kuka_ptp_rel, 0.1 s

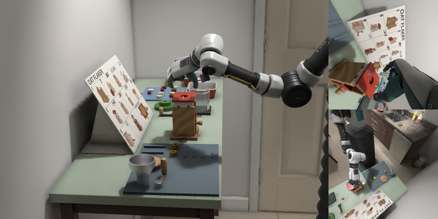R joints 21 22 95 -19 -83 -5, 491 -493 197, -15 -62 -77, 97 -24 0, 48, tips 15 3 125, 15 89 126, 7 44 74, -10 40 66, -21 39 59. Torso joints 444. Base. Camera 728 986 609, -10 -94 -32, -99 12 -4

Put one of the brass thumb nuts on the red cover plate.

PTP_REL {A1 0.74, A2 -0.73, A3 -0.01, A4 2.92, A5 -0.29, A6 -0.16}
GRIP(36.5)
SET_thumb({thumb_x 0.1, thumb_y 4.8, thumb_z 1.0})
SET_index({index_x 0.0, index_y -6.5, index_z 0.8})
